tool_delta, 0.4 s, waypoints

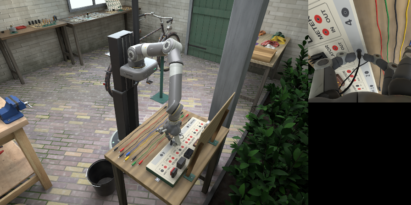R 120 977 905, -1 100 1, -54 -2 84, 18, tips 0 -22 158, 30 124 157, 0 20 160, -30 125 157. Base. Camera 1039, 0 59 81, 100 -1 0

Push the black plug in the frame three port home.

R499500500500500500491t500505500i500500500m500495500r500499500
